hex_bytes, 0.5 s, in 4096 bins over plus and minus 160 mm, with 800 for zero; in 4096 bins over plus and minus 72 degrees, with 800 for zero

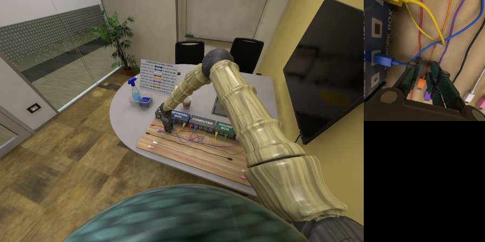R -103 852 660, 1 100 0, -37 1 -93, 24. Camera 887, 0 75 66, 100 0 0

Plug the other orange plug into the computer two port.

8027FC6D57FF80080FC80
